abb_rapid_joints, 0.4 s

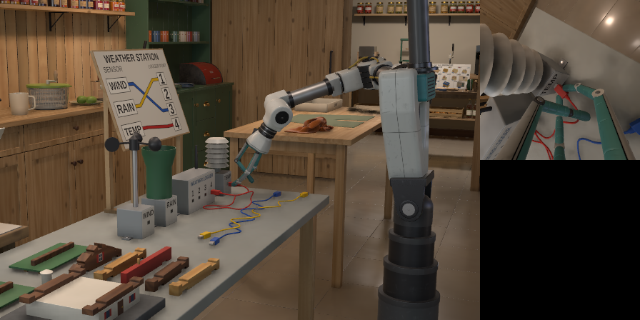R joints 104 63 -116 96 -107 43 33, 671 -319 811, 54 6 -84, -83 -14 -54, 41, tips 0 53 154, 12 6 201, -12 5 201. Torso joints 285. Base. Camera -299 1773 1305, 41 -90 -18, -91 -41 1
MoveAbsJ [104.5,63.1,-116.3,96.0,-107.5,43.0,33.3], vmax, fine, tool0;
g_MoveTo 40.9;
Set_thumb [0.0,53.1,154.4];
Set_index [12.3,6.2,201.2];
Set_middle [-12.5,5.4,200.9];
Set_torso [284.5];
Set_base [0.0,0.0,0.0];

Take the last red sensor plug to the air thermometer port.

MoveAbsJ [104.4,63.0,-116.2,95.8,-107.6,42.7,33.4], vmax, fine, tool0;
g_MoveTo 58.6;
Set_index [23.8,12.7,201.2];
Set_middle [-23.9,11.9,200.9];
Set_base [0.1,0.1,0.0];
